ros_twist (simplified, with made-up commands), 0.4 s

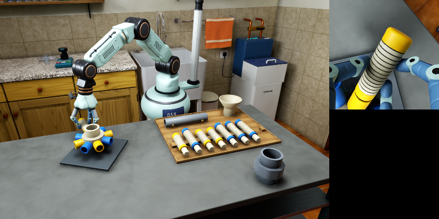R 362 -519 70, 3 -12 -99, -21 97 -13, 36, tips 0 -30 147, 20 14 144, -19 15 144. Base. Camera 1357 -486 594, -85 29 -44, 33 94 -2

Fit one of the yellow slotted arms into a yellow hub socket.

twist: {linear: {x: 0.010, y: 0.002, z: 0.000}, angular: {x: 0.00, y: 0.00, z: 0.00}}
gripper: {position: 0.022}
thumb: {thumb_x: 0.000, thumb_y: 0.000, thumb_z: 0.000}
index: {index_x: 0.001, index_y: 0.001, index_z: 0.003}
middle: {middle_x: 0.000, middle_y: -0.003, middle_z: 0.000}
cmd_vel: {linear: {x: 0.001, y: 0.000}, angular: {z: 0.002}}
